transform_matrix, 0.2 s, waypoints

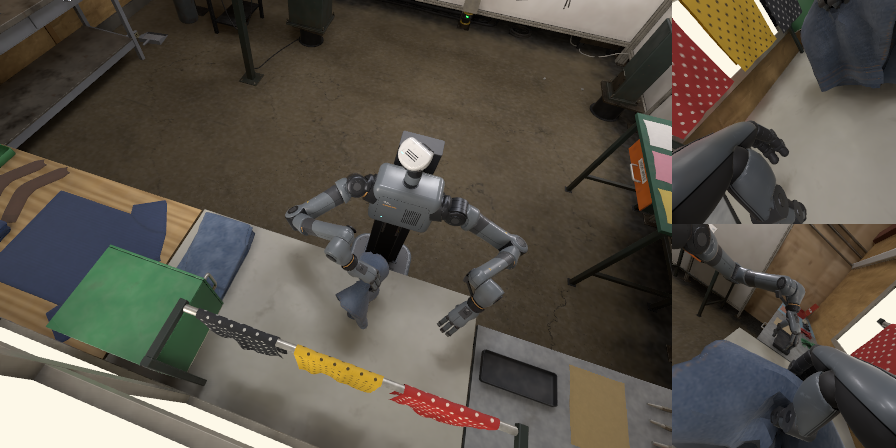R 473 -53 1077, 2 19 -98, 13 97 20, 20, tips 15 29 123, 25 65 125, 6 65 125, -14 65 120. L 492 294 982, -1 -1 -100, -82 57 0, 62, tips 17 -7 123, 27 -86 124, 6 -86 124, -16 -86 121. Base. Camera 983 -88 2290, -50 -12 -86, -30 95 5
right matrix: -0.991 0.132 0.022 0.473 0.134 0.972 0.195 -0.053 0.004 0.196 -0.981 1.077; gripper: 0.020; thumb: 0.015 0.029 0.123; index: 0.025 0.065 0.125; middle: 0.006 0.065 0.125; ring: -0.014 0.065 0.120
left matrix: -0.568 -0.823 -0.008 0.492 -0.823 0.568 -0.007 0.294 0.011 0.003 -1.000 0.982; gripper: 0.062; thumb: 0.017 -0.007 0.123; index: 0.027 -0.086 0.124; middle: 0.006 -0.086 0.124; ring: -0.016 -0.086 0.121
base: 0.000 0.000 0.000

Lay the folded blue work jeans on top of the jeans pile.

right matrix: -0.990 0.139 0.028 0.476 0.141 0.969 0.202 -0.053 0.001 0.203 -0.979 1.086; gripper: 0.005; thumb: 0.022 0.069 0.104; index: 0.023 0.040 0.115; middle: 0.006 0.050 0.119; ring: -0.014 0.061 0.119
left matrix: -0.568 -0.823 -0.008 0.492 -0.823 0.568 -0.007 0.294 0.011 0.002 -1.000 0.982; thumb: 0.017 -0.008 0.123; index: 0.027 -0.085 0.124
